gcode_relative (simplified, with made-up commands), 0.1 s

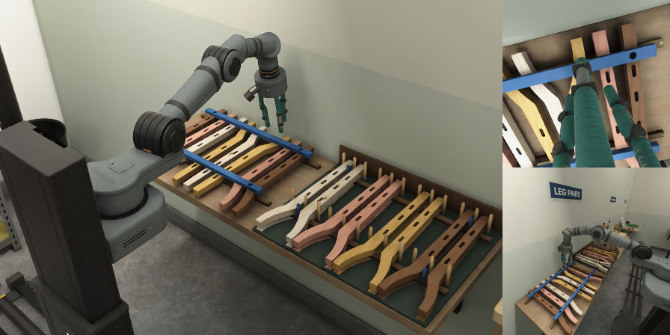R 766 96 121, 16 1 -99, 48 -87 7, 52. Base. Camera -542 -1045 1159, 59 57 -57, 67 -74 -5

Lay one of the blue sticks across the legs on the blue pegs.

M100 (base) 0.1 23.1 0.0
